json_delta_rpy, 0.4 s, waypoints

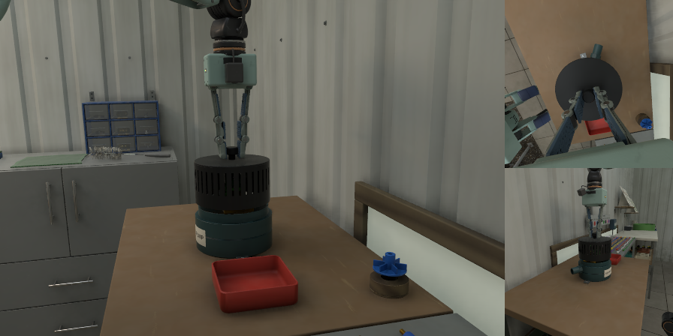R 559 184 207, 0 0 -100, 100 1 0, 24. Camera 409 -653 326, 22 96 -19, 97 -23 -2

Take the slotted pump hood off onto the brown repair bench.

{"arm": {"position": {"x": -3.0, "y": 6.7, "z": 56.1}, "rotation": {"roll": 0.1, "pitch": -0.1, "yaw": 0.0}, "grip": 0.00}}
